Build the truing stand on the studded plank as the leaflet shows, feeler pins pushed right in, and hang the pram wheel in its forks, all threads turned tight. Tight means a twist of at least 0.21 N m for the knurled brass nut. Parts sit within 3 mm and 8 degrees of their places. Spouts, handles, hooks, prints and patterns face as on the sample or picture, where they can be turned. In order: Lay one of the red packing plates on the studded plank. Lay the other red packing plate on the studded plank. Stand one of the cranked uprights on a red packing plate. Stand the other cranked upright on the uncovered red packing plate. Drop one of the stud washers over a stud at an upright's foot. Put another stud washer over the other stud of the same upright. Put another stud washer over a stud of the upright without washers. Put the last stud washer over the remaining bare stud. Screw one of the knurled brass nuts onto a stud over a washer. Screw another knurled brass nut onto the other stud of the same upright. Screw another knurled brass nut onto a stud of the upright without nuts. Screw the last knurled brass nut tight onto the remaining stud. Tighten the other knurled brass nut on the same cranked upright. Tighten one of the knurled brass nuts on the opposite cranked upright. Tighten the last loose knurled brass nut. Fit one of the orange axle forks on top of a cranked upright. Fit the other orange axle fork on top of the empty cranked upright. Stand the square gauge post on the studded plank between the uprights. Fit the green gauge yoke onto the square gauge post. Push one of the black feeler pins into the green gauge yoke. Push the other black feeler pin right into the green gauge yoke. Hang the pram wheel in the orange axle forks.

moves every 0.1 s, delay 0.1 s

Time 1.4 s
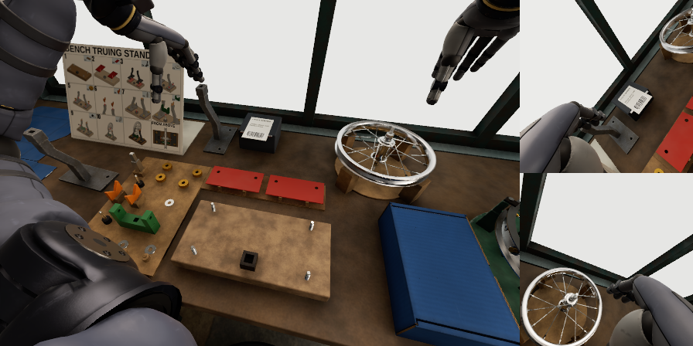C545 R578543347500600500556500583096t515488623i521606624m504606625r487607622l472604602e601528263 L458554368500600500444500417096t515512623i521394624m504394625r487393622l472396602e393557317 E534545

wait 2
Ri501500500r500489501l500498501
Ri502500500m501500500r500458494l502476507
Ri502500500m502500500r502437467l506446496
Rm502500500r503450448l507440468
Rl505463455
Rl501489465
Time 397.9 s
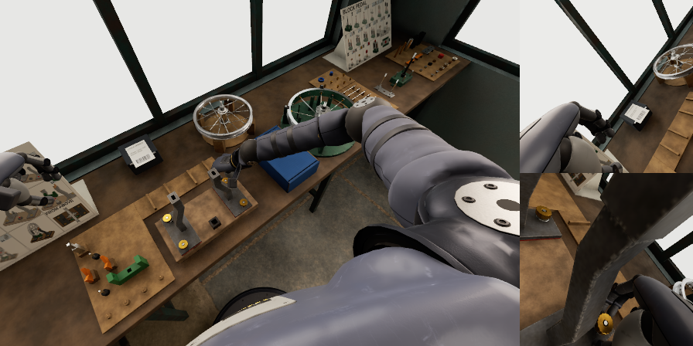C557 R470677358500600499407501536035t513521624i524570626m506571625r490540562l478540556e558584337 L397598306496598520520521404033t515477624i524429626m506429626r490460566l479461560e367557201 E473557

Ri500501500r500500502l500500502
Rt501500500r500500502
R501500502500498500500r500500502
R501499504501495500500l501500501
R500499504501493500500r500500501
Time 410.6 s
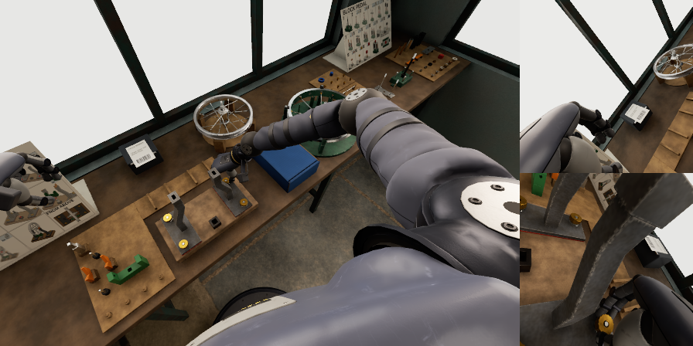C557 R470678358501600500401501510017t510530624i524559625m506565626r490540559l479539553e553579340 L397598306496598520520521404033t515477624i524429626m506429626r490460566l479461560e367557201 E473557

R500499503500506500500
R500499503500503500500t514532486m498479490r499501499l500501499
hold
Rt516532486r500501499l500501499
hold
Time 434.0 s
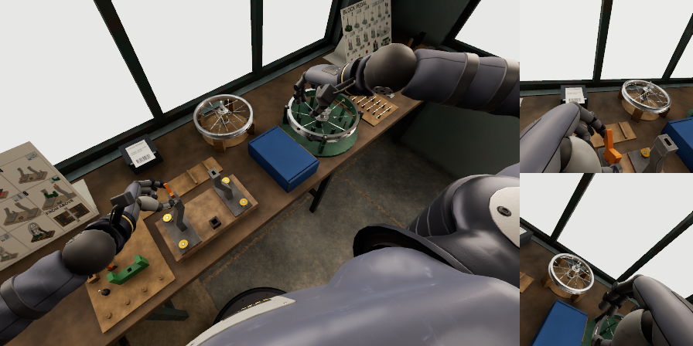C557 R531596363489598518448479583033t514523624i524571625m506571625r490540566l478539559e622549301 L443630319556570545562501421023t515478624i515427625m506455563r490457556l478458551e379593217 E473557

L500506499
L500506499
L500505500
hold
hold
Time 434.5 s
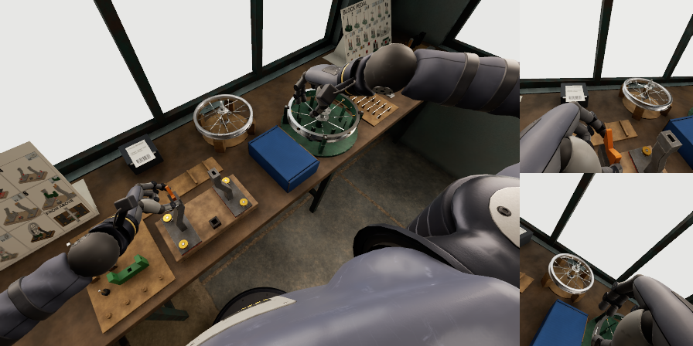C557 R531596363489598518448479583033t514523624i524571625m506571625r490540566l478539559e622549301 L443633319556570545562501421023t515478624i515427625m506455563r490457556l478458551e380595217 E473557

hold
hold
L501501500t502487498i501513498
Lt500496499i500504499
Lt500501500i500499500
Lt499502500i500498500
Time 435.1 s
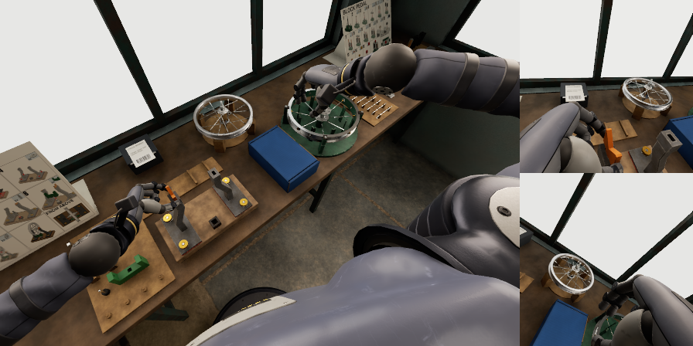C557 R531596363489598518448479583033t514523624i524571625m506571625r490540566l478539559e622549301 L443633319556570545562501421023t516478624i515426625m506455563r490457556l478458551e380595217 E473557

L500500500t499503500i500498500
Lt499504500i500497500
Lt500507500i500494500m500501505r500502503l500502504
Li500496500m500502507r500501503l500501503
Lm500502507r500502506l501502506
Lm500500506r500500504l501501504
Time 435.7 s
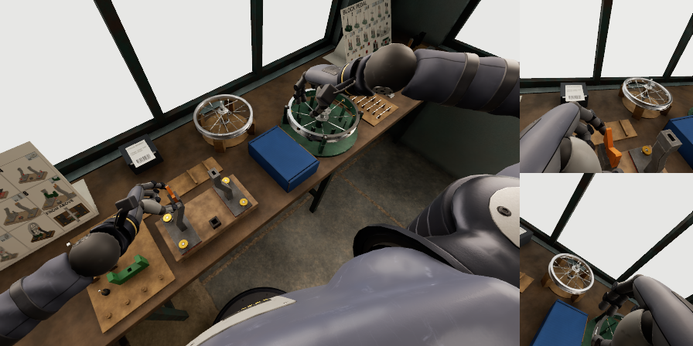C557 R531596363489598518448479583033t514523624i524571625m506571625r490540566l478539559e622549301 L443634319556570545562501421034t515486624i515419625m506456567r490458559l478460553e380595217 E473557

Lm500500505r500500504l500500503
Lr500500502l500500502
L500499500r500500502
L500494500
L500487500r500500501l501500501
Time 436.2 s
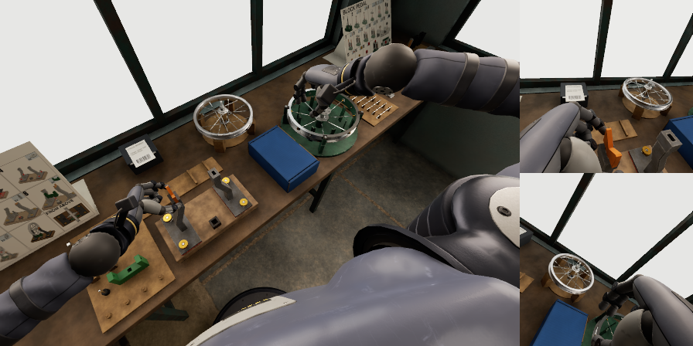C557 R531596363489598518448479583033t514523624i524571625m506571625r490540566l478539559e622549301 L443633319556570545562501421035t515487624i515419625m506457574r490459564l478461558e380595217 E473557

L500478500r500501501e493488504
L500473500
L500482500r500501501
L500494499
L500499500
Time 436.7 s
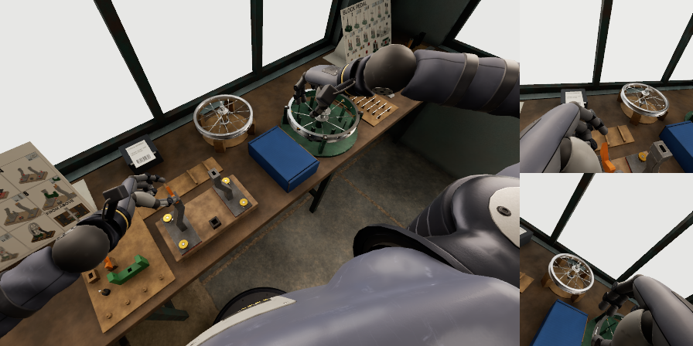C557 R531596363489598518448479583033t514523624i524571625m506571625r490540566l478539559e622549301 L443624319556570545562501421035t515487624i515419625m506457574r490460566l479461559e377591219 E473557

hold
Rt501500501
Rt501496502i499505502m500496498
Rt500486502i497516502m499483487
Rt500474501i495525501m499475469
Rt500472498i493524498m500478460
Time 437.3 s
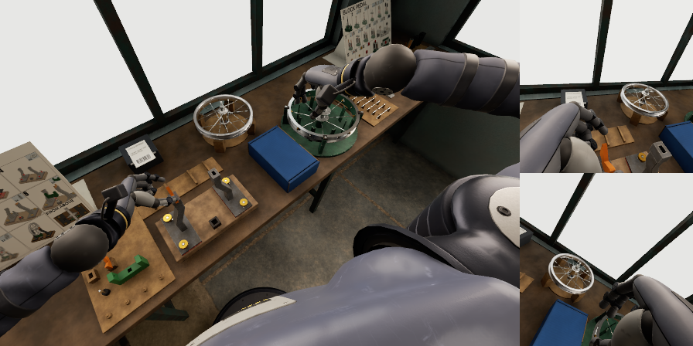C557 R531596363489598518448479583038t515518626i523578627m506564621r490540566l478539559e622549301 L443624319556570545562501421035t515487624i515419625m506457574r490460566l479461559e377590219 E473557

Rt501479497i494518496m501491469
Rm501499481
Rm500500492
Rm500500496
L500498499
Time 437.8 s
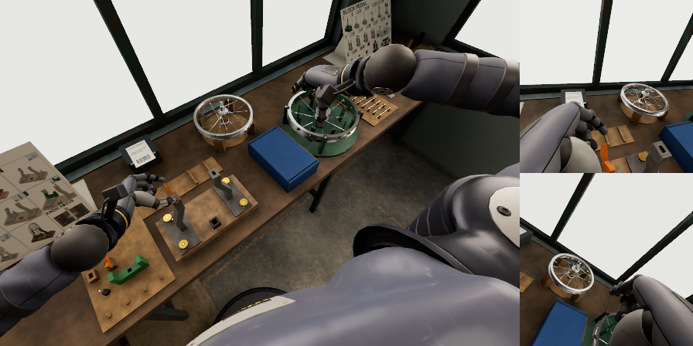C557 R531596363489598518448479583071t515488623i515606624m506544576r490540566l478539559e622549301 L443624319556570545562501421035t515487624i515419625m506457574r490460566l479461559e377591219 E473557

L500490499
L500481500500501500500
L500477500
L500478500
L500486500
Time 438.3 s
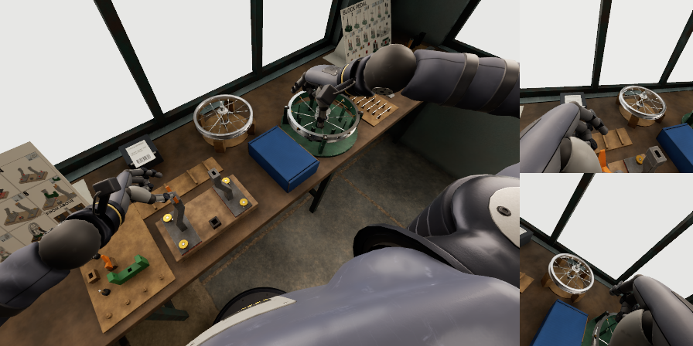C557 R531596363489598518448479583072t516488623i515606624m506544575r490540566l478539559e622549301 L443617319556570544561501421035t515487624i515419625m506457574r490460566l479461559e376588220 E473557

hold
hold
hold
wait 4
L499501500 B500500504
B500500515
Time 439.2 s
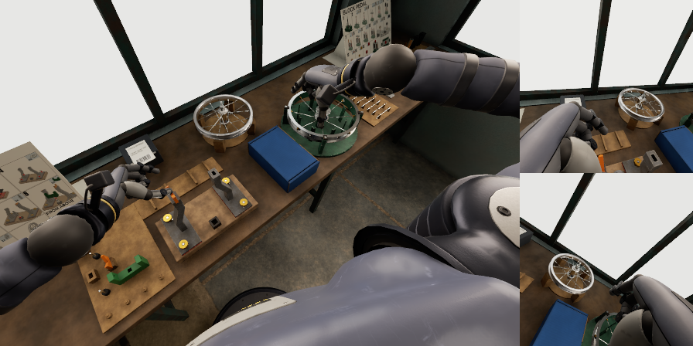C557 R531596363489598518448479583072t516488623i515606624m506544575r490540566l478539559e622549301 L443614319556570544561501421035t515487624i515419625m506457574r490460566l479461559e375587220 E473557

B500500532
R498500500 B500500548
L498500499500499499500 B500500560
R497499500 B500500567
L499499499500500500500 B500500571
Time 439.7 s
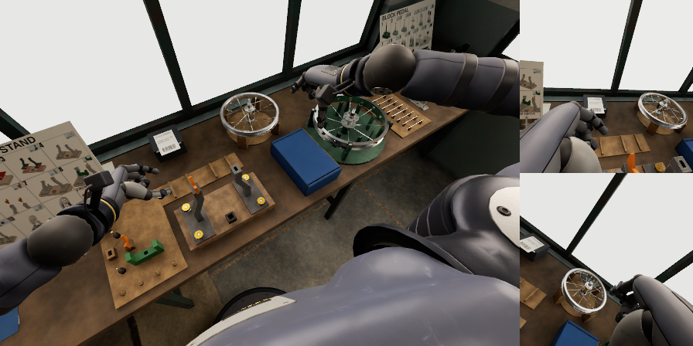C557 R530596363489598518448479583072t516488623i515606624m506544575r490540566l478539559e624549298 L443614319557569544561501421035t515487624i515419625m506457574r490460566l479461559e375587223 E473557

B500500570
B499500565
B499500555
R501500499 B499500542
L501500500 B500500526
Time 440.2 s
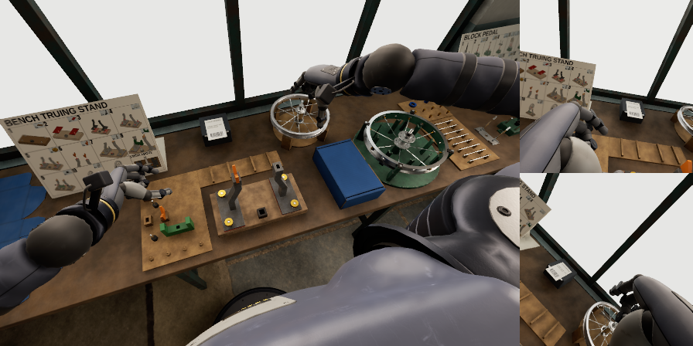C557 R530596363489598518448479583072t516488623i515606624m506544575r490540566l478539559e624549299 L443614319557570544561501421035t515487624i515419625m506457574r490460566l479461559e375586222 E473557

B500500510
R503500500 L502500501
L502500501
R501500500
hold
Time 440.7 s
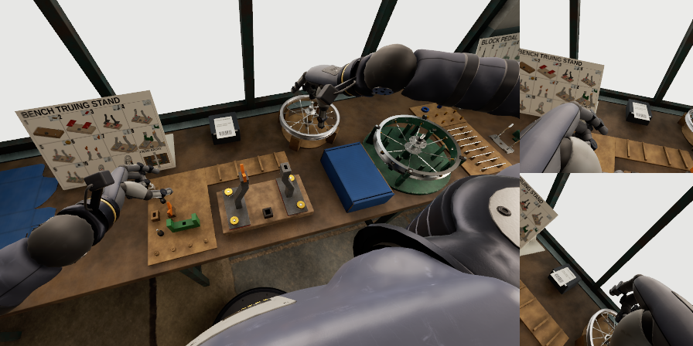C557 R531596363489598518448479583072t516488623i515606624m506544575r490540566l478539559e622549301 L443614319556570544561501421035t515487624i515419625m506457574r490460566l479461559e375587220 E473557

hold
hold
hold
R499499499t500502501i500499501 L499499499500500501500
R492491497500498500500t500514502i500491502 L489496497499502504500
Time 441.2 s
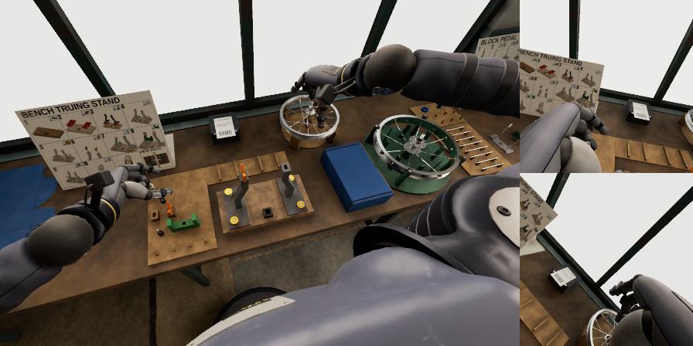C557 R531596363489598518448479583072t516488623i515606624m506544575r490540566l478539559e622549301 L443614319556570544561501421035t515487624i515419625m506457574r490460566l479461559e375587220 E473557

R481486495500495499500t500516501i500489501 L477492494498504508500
R466496491500493499500t500512501i500485501 L466487491497506514500
R454511487499491498500t500506500i500488500 L461485489496508519500
R451522486499488498500i500488500 L460485489496509522500
R452526487499487498500t500501498i500488500 L463486490495510523500
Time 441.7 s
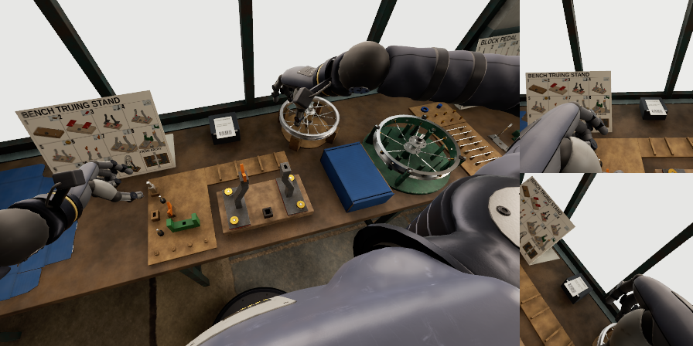C557 R515596358489598516438481576046t516505626i515587625m506544575r490540566l478539559e616551311 L428609315542583536552510415035t515487624i515419625m506457574r490460566l479461559e370575215 E473557

R454528487499486498500t500508499i500488500 L465486490495510523500
R454529486499485498500t500510500i500488500e465510532 L465486490495510523500
R453529487499484498500t500511500i500488500 L463486489495510523500
R453528487499483497500t500511500i500495500 L461486489496509522500
R453528487499483497500t500510500i500495500 L465488490497507517500
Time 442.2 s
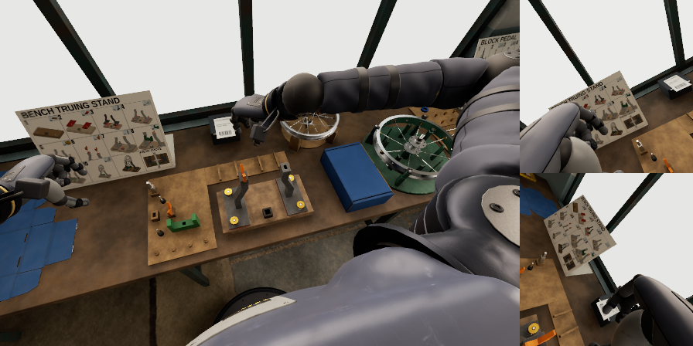C557 R490612351490599511419486557026t515515625i515568626m506543574r490540566l478539559e597557329 L407602309509597523529520406035t515487624i515419625m506457574r490460566l479461559e367562206 E473557

R453528487499483498500t500510500 L472490491497505511500
R454529487499483498500t500502499i500494499 L484494495498503506500
R454528487499483498500t501512497i502486496m500500497r500501498l501501499e453509516
R454528487499482497500t500501500i500499500m500500499r499500500l501500500
R454528487499482497500t500508499i500495499m500500499r500500499l500500499
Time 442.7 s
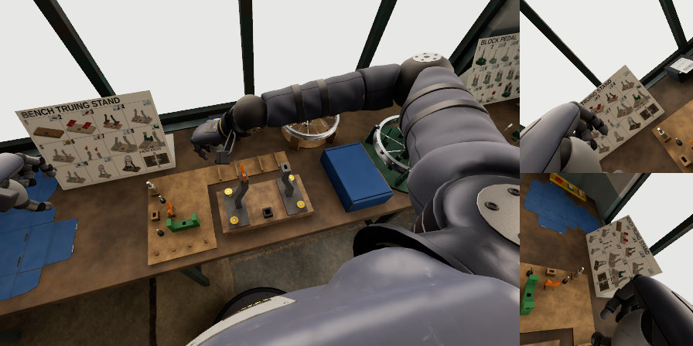C557 R465627344493600506405491529006t516529623i517557623m506543573r490541565l479539559e573564340 L397599306496598520520520404035t515487624i515419625m506457574r490460566l479461559e367558200 E473557

R453528487499483498500t499498501i499508502m500500502r500500501l500500501
R453528487499484498500t499499501i499506501
R454529487499485498500r500500501
R456531487499485498500e446511493
R459535488500486499500e448517488
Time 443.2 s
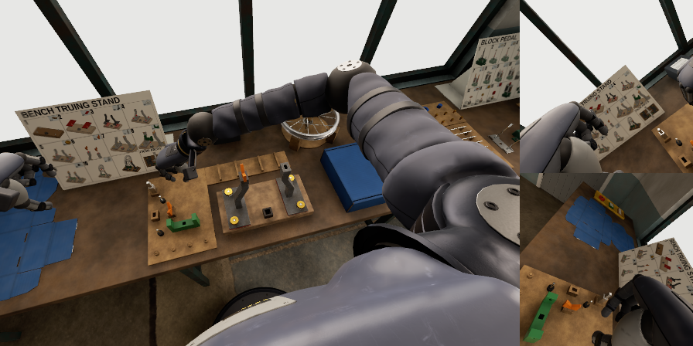C557 R440643337497600502400497499011t515528625i515565625m506544575r490540566l479539560e544569343 L397598306496598520520520404035t515487624i515419625m506457574r490460566l479461559e367558200 E473557

R463539490500487499500
R470545492500488498500
R477548494500490499500
R488545497500493499500
R496536499500496500500
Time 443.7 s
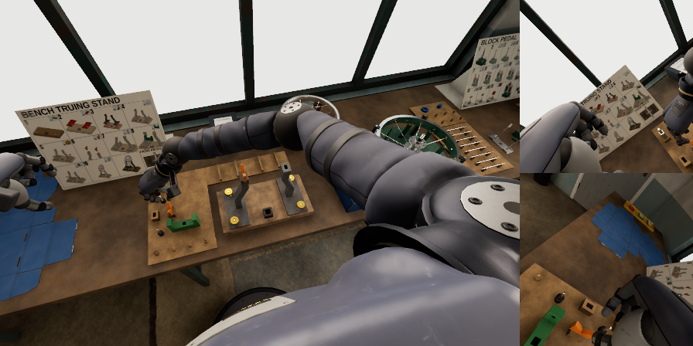C557 R424665332500600500403500477011t515528625i515565625m506544575r490540566l479539560e520583332 L397599306496598520520520404035t515487624i515419625m506457574r490460566l479461559e367558200 E473557

R500520500
R501507500
hold
R501500501
R501501501
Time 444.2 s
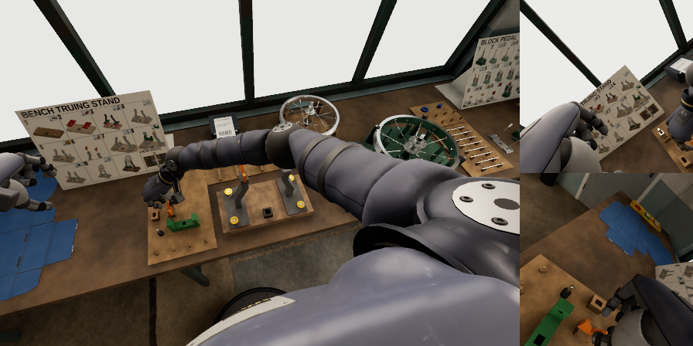C557 R423673332500600500403500475011t515528625i515565625m506544575r490540566l479539560e516591326 L397599306496598520520520404035t515487624i515419625m506457574r490460566l479461559e367558200 E473557

R501508502
R502516502500500499500
R501520501
R500519500
R500514500
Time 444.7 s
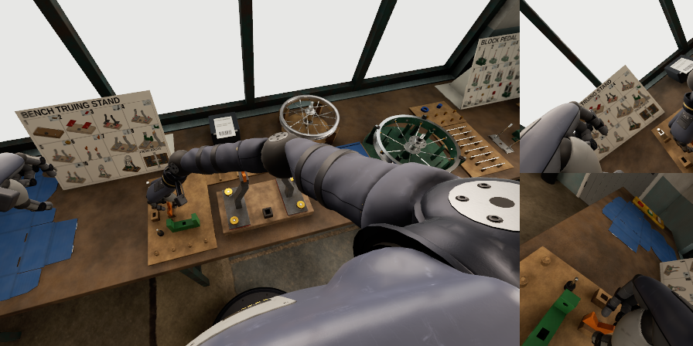C557 R424679333501600500403501475011t515528625i515565625m506544575r490540566l479539560e514594323 L397599306496598520520520404035t515487624i515419625m506457574r490460566l479461559e367558200 E473557

R500509500
hold
hold
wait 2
Rt500506500i500496500
Ri500495500
